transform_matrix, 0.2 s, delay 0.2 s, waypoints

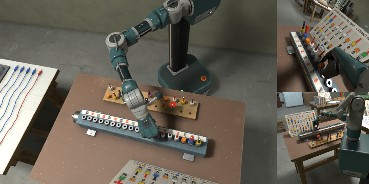R 518 -563 898, 6 13 -99, 98 -18 4, 6, tips 17 31 124, 18 60 125, 7 45 63, -11 43 55, -22 42 51. Base. Camera 808 -673 1874, -47 13 -87, 49 86 -13
matrix: 0.175 0.983 0.063 0.518 0.975 -0.182 0.127 -0.563 0.136 0.039 -0.990 0.898; gripper: 0.006; thumb: 0.017 0.031 0.124; index: 0.018 0.060 0.125; middle: 0.007 0.045 0.063; ring: -0.011 0.043 0.055; little: -0.022 0.042 0.051
base: 0.000 0.000 0.000

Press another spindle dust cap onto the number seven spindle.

matrix: 0.174 0.983 0.059 0.517 0.976 -0.180 0.125 -0.563 0.133 0.036 -0.990 0.902; gripper: 0.010; thumb: 0.018 0.028 0.123; index: 0.018 0.062 0.125; ring: -0.011 0.044 0.055; little: -0.022 0.041 0.051
base: 0.000 0.000 -0.001
